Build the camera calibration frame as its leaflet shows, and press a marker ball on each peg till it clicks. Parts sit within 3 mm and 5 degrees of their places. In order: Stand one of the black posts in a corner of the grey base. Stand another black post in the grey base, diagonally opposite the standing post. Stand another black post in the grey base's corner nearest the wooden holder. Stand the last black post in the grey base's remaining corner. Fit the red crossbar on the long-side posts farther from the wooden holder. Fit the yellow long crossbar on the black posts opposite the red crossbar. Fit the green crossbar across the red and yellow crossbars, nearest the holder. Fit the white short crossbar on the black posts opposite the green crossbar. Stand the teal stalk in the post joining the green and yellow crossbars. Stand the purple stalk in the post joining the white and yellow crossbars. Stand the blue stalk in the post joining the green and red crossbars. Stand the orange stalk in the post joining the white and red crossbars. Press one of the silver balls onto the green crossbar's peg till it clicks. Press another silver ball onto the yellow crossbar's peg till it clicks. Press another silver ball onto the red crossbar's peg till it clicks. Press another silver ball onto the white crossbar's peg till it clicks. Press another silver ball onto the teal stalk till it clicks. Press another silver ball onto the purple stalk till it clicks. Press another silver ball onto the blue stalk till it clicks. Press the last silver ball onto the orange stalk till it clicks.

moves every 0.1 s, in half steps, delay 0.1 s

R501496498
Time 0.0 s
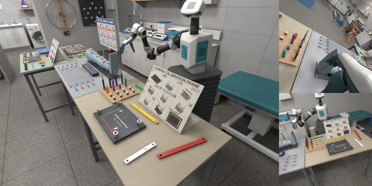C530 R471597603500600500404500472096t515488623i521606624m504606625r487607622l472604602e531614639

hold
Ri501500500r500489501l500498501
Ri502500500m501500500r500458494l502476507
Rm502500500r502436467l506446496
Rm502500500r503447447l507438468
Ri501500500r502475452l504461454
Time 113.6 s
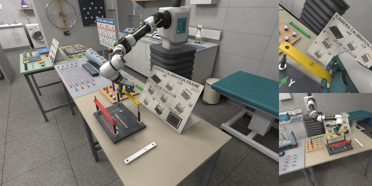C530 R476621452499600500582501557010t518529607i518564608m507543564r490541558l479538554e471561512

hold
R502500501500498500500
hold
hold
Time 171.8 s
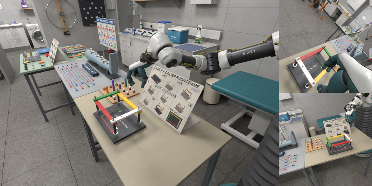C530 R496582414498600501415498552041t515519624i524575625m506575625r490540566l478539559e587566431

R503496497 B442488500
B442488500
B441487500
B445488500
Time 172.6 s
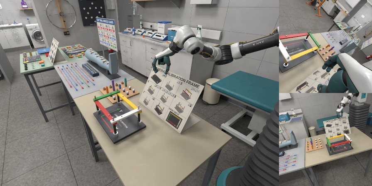C530 R529582450498600501415498552041t515519624i524575625m506575625r490540566l478539559e619567465

B477495500
B488498500
B496498500
B498495500
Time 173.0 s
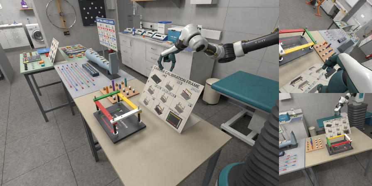C530 R536582458498600501415498552041t515519624i524575625m506575625r490540566l478539559e626568471

B497490500
B494484500
B492478500
B490473500
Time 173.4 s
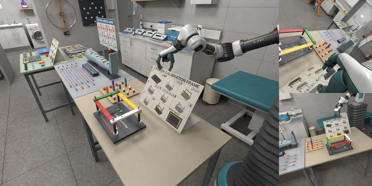C530 R534582460498600502415498552042t515519624i524575625m506575625r490540566l478539559e625567476

B488469500
B487466500
B486463500
B486462500
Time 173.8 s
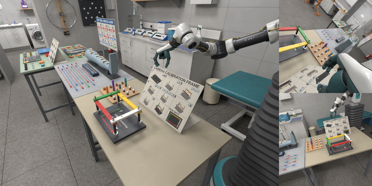C530 R531582475498600501415498552042t515519624i524575625m506575625r490540566l478539559e622567490

B486461500
B486462500
B486463500
B487465500
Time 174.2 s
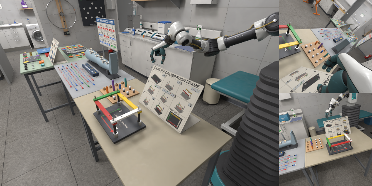C530 R527582491498600501415498552042t515519624i524575625m506575625r490540566l478539559e617567506

B488468500
B490473500
B491477500
B493483500
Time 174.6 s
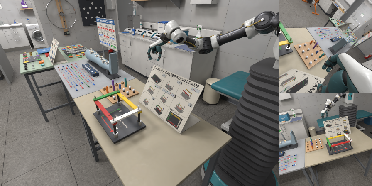C530 R523582506498600501415498552042t515519624i524575625m506575625r490540566l478539559e614567520

B496488500
hold
B500496500
B502491500
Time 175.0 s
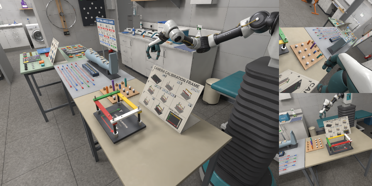C530 R522582511498600501415498552042t515519624i524575625m506575625r490540566l478539559e612567526

B505483500
B507475500
B509468500
B511461500
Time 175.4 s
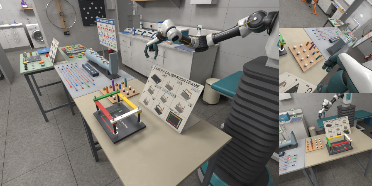C530 R517581515498600501415498552042t515519624i524575625m506575625r490540566l478539559e607567530

B512455500
B513450501
B515448501
B516445500
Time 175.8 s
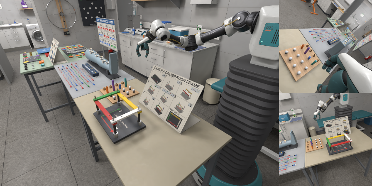C530 R502582528498600501415498552042t515519624i524575625m506575625r490540566l478539559e592567543

B516443499
B515444500
B515445500
B514449500
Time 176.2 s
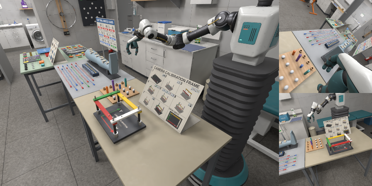C530 R482582543498600501415498552042t515519624i524575625m506575625r490540566l478539559e573567558

B513451500
B512457500
B510463500
B508469500
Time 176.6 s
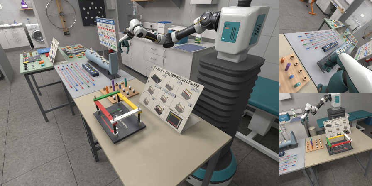C530 R466582557499600501415498552042t515519624i524575625m506575625r490540566l478539559e557567572

B506476500
B505485500
B502493500
hold
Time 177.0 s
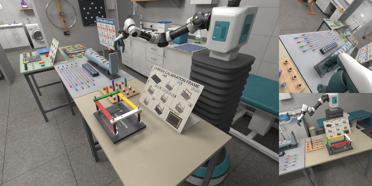C530 R457582564499600501415498552042t515519624i524575625m506575625r490540566l478539559e548567579

hold
hold
hold
hold
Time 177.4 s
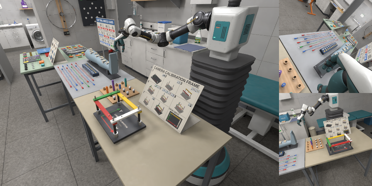C530 R458581563498600501415498552042t515519624i524575625m506575625r490540566l478539559e548567579

hold
hold
hold
R506514492500496500500
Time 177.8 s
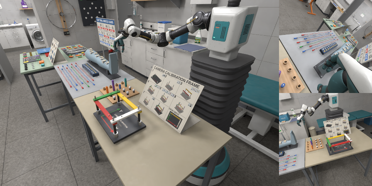C530 R457582564498600501415498552042t515519624i524575625m506575625r490540566l478539559e548567579

R510534489500492500500
R514560482500486500500
R518574479500482502500
R520590474500478502500
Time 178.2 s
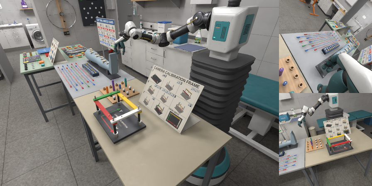C530 R458588562498600501412498548042t515519624i524575625m506575625r490540566l478539559e551568582

R522600472500476502500
R521604470500474502500
R521604468500474502500
R520598470500476502500
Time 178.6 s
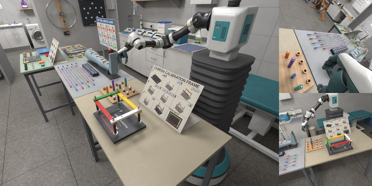C530 R462607557497600501406497534042t515519624i524575625m506575625r490540566l478539559e559575585

R517588475498478500500
R512572483498484500500
R510556489500490500500
R507540494500494502500
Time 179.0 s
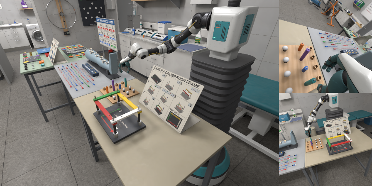C530 R465625553497600500402497520042t515519624i524575625m506575625r490540566l478539559e565583581

R503526497
R501512498
hold
hold
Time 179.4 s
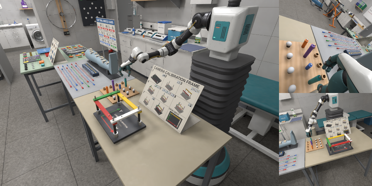C530 R466632552496600501402496517042t515519624i524575625m506575625r490540566l478539559e567587579

R502498500
hold
R502508500t500504500i500496500m500496500
R500526500
R500544498t500501500i500500501m500501500
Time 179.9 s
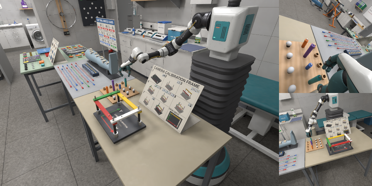C530 R466633552496600501402496517041t515519624i524575625m506575625r490540566l478539559e567587579

R500550500t500505499i500498500m500499500
R500544498t500499500i500499500m500501500
R500530498502500500500t500506499i500496499m500496499
R502514500t501511498i499494499m500494499r500500497l501500497
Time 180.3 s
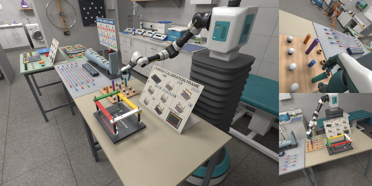C530 R465642552496600500402496517034t515524624i524572625m506573625r490540566l478539559e569591574

Rt501514497i499493498m500492498
R502498500t500496501i500501500m500500501r500500501l500500501
Rr500500502l500500502
hold
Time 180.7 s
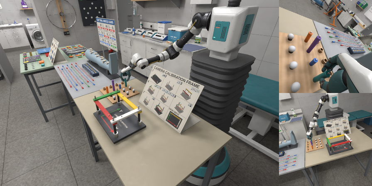C530 R465644552497600501402496517018t516533622i523566624m506566624r490540563l479539557e569592572

Rr500500501
Rm500501500
Rt501508500i498497500m498496501
Rt500510499i499492498m498492497
Rt500511499i499492498m498492497
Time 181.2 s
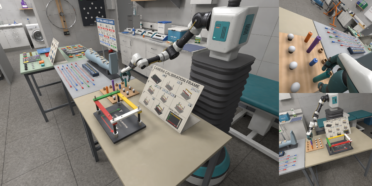C530 R465644552496600501402496517031t515524624i523570625m506570625r490540566l479539559e569592572

Rt501511499i500492498m500492497
Rt502511499i499493498m500493497
Rt502511498i499493498m500493497
Rt501515496i499493497m500493496
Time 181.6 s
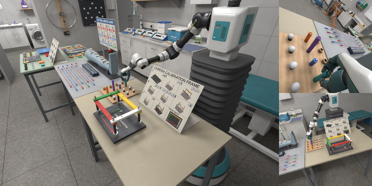C530 R465644552496600501402496517011t516535624i522562623m504560622r490540566l479539559e569592572

Rt501515495m501493496
Rt500515495
hold
Ri499492497
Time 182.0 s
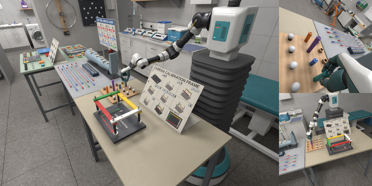C530 R465644552497600501402496517009t516537624i522563623m504558621r490540566l479539559e569592572

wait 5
R500498498
hold
hold
R501486498
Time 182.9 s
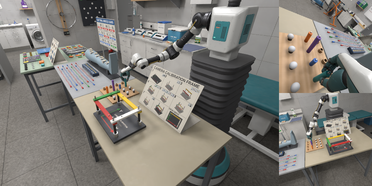C530 R465644552497600501402496517009t516536624i522562623m504558621r490540566l479539559e569592572

R501472498
R500452498
R501442496500498500500
R498436482500484500500
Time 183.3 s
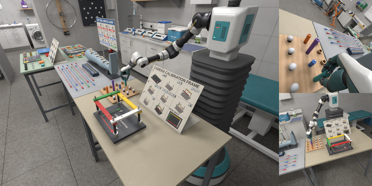C530 R465640552497600501402496517009t516536624i522562623m504558621r490540566l479539559e568591574

R499440463500470500500
R495448448498462500500
R495454439498460500500
R494460435500460500500
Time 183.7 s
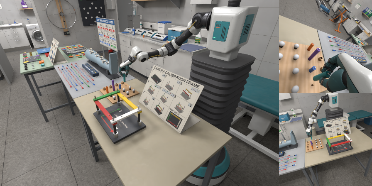C530 R464629547496600500400496501009t516536624i522562623m504558621r490540566l479539559e565586578

R494462434500460500500
R493466432500460500500
R493464432498460500500
R496466433500460500500
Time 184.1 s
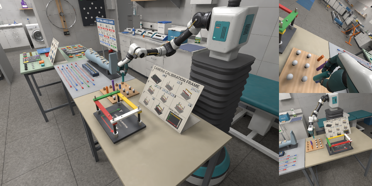C530 R463622534496600499404496474009t516536624i522562623m504558621r490540566l479539559e561587573

R496466433500460500500
R496466433500460498500
R493464432498460499500
R493464432498460500500
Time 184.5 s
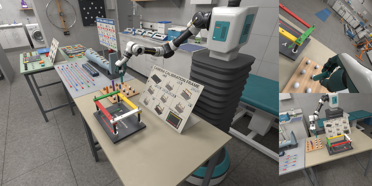C530 R462617521497600498414496449009t516536624i522562623m504558621r490540566l479539559e556587565

R495466431500460500500
R496466433500460500500
R496464433500460500500
R494464434498460500500
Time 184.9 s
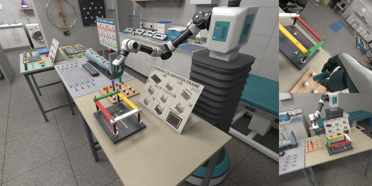C530 R460610508498600497431497428009t516536624i522562623m504558621r490540566l479539559e549585553

R496464433498460500500
R496466433500460500500
R496466433500460500500
R495468431500460500500
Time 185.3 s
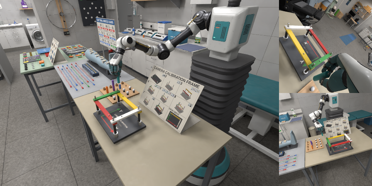C530 R458604495499600496453496412009t516536624i522562623m504558621r490540566l479539559e542580539

R496470433500462500500
R499484445500468500500
R499502461498478500500
R502518481500488500500
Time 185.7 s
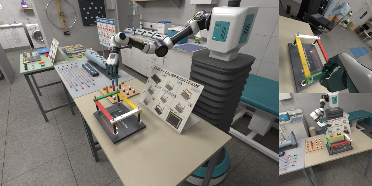C530 R457600482500600496477496403009t516536624i522562623m504558621r490540566l479539559e535570525

R502520493500496502500
R504512499
hold
R504496499
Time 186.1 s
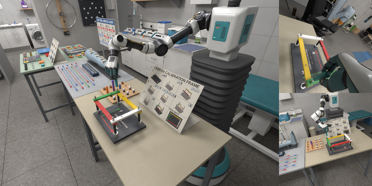C530 R457604479500600496482496402009t516536624i522562623m504558621r490540566l479539559e535568522

hold
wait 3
R505496503
R507496502
hold
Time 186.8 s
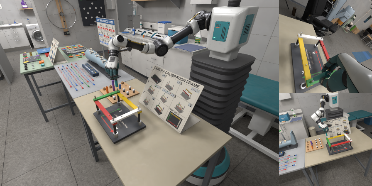C530 R457604480500600496482496402009t516536624i522562623m504558621r490540566l479539559e535569522

hold
hold
R501490498506500501500
R501486498513500501500
R503490497513500501500
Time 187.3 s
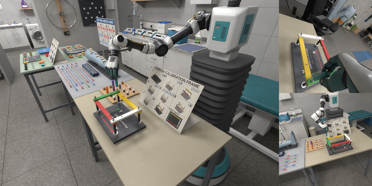C530 R457604480500600499482499402009t516536624i522562623m504558621r490540566l479539559e535569522

R504500499
hold
hold
hold
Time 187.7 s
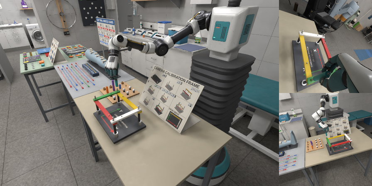C530 R457604480499600503482503402009t516536624i522562623m504558621r490540566l479539559e535567520

R504496499
R504500499
R504504499
R504506501
R504508501
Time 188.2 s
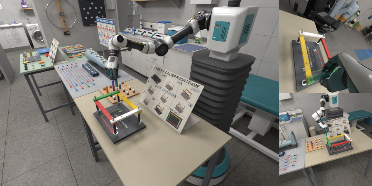C530 R457604480499600503482503402009t516536624i522562623m504558621r490540566l479539559e535567520

R504508501
R504506499
R504504499
R504502499
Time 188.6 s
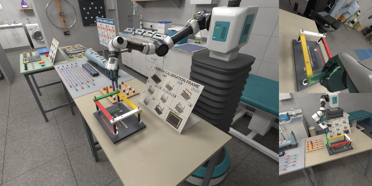C530 R457607480499600503482503402009t516536624i522562623m504558621r490540566l479539559e535568520

R504502499
R504504499
R504506499
R504506501
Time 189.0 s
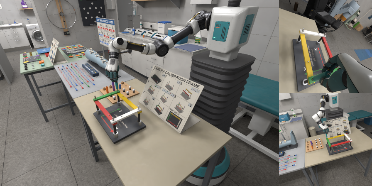C530 R457608480499600503482503402009t516536624i522562623m504558621r490540566l479539559e535568520

R504506499
R504506499
R504506499
R504506501
